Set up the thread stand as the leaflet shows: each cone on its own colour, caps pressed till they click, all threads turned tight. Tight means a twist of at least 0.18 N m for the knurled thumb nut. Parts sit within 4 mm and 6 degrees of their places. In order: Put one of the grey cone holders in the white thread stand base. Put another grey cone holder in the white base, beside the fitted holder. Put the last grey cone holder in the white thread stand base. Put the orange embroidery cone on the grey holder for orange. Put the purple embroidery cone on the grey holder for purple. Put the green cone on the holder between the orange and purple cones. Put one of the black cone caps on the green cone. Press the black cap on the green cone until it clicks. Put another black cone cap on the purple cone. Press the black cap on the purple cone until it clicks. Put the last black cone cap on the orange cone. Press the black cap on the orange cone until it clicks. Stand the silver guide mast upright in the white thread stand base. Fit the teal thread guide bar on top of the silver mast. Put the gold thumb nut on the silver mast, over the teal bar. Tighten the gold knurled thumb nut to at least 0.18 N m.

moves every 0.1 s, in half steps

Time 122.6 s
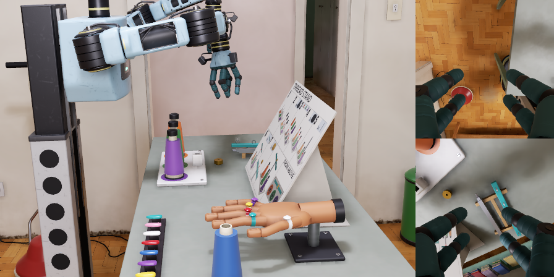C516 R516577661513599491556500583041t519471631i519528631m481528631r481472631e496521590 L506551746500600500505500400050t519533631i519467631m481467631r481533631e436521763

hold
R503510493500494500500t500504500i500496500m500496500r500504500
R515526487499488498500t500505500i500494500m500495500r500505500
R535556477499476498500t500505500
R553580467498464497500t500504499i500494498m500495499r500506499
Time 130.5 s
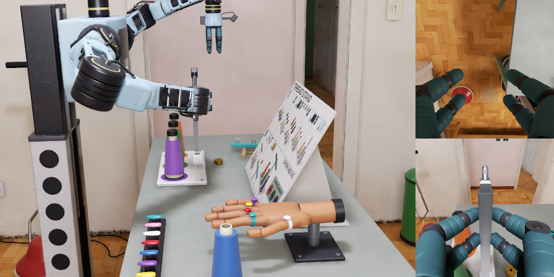C516 R491577621496522598600499504008t519489630i519513630m481512631r481489631e445544512 L506551746500600500505500400050t519533631i519467631m481467631r481533631e436521763

R497514500
R497514500
R497514500
R497514500
R499516498
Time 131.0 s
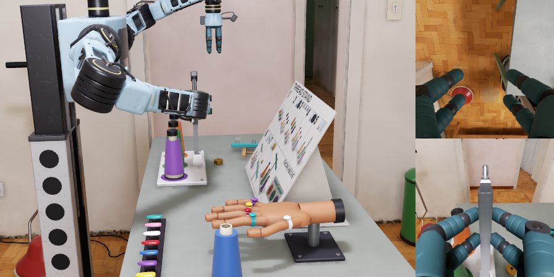C516 R491579621497521598600499503008t519489630i519513630m481512631r481489631e445544512 L506551746500600500505500400050t519533631i519467631m481467631r481533631e436521763

R499498498
Rt499520489i500469481m500468480
hold
hold
hold
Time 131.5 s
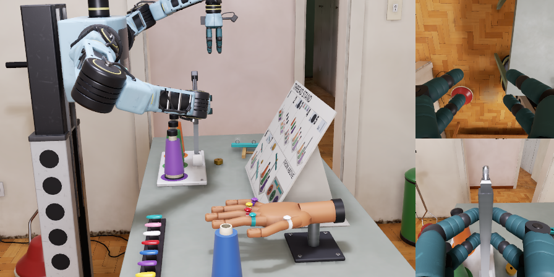C516 R491579621497522598600499503007t518489630i519513631m481512631r481489631e445544512 L507551746500600500505500400050t519533631i519467631m481467631r481533631e436521763

hold
R497500500
hold
R499502498
hold
R497502500
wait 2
R499500498
R500498500
hold
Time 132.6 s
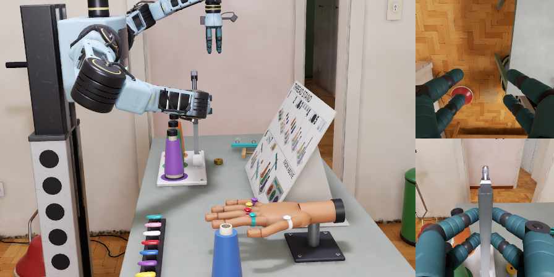C516 R491579621497522598600499503007t518489630i519513631m481512631r481489631e445544512 L506551746500600500505500400050t519533631i519467631m481467631r481533631e436521763

R500496497
R498496494
R496498495
R496502498
hold
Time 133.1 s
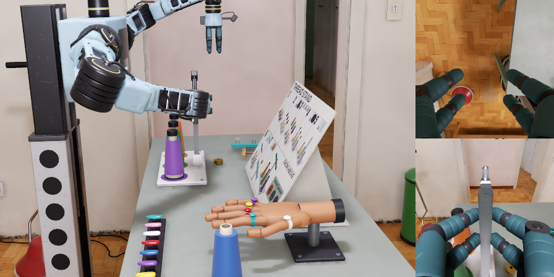C516 R491579620497522598600499503007t518489630i519513631m481512631r481489631e444544512 L506551746500600500505500400050t519533631i519467631m481467631r481533631e436521763

R497504500
R497504500
hold
R499504498
R500502500
R497500500
hold
R496498501
R497496502
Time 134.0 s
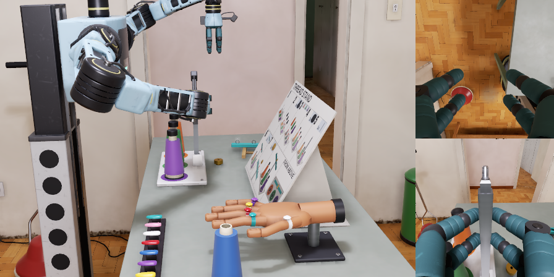C516 R491579621497522598600499503007t518489630i519513631m481513631r481489631e444544512 L506551746500600500505500400050t519533631i519467631m481467631r481533631e436521763

R498498504
R498496504
R500496503
hold
R500500500
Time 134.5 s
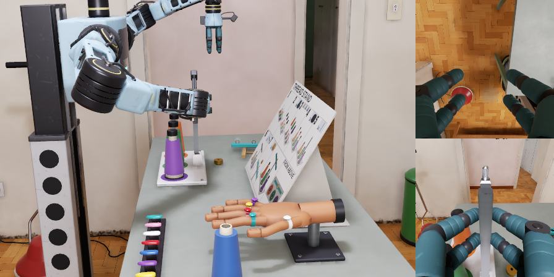C516 R491578621497522598600499503007t518489630i519513631m481513631r481489631e445544512 L506551746500600500505500400050t519533631i519467631m481467631r481533631e436521763

R499502498
R499504498
Rt501519490i499469481m499467480r499532480
R497504500i499469481m499467480r499532480
R497504500i499469481m499467480r499532480
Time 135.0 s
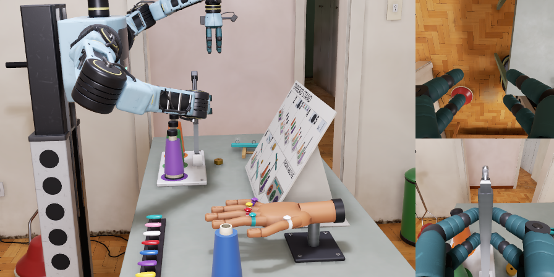C516 R491579621497522598600499503008t519489630i519513631m481512631r481489631e445545512 L506551746500600500505500400050t519533631i519467631m481467631r481533631e436521763

R497504500i499469481m499467480r499532480
R499504498i499469481m499467480r499532480
R499504498i499469481m499467480r499532480
R497504500500500497500i499469481m499467480r499532480
R497504500499500496500i499469481m499467480r499532480
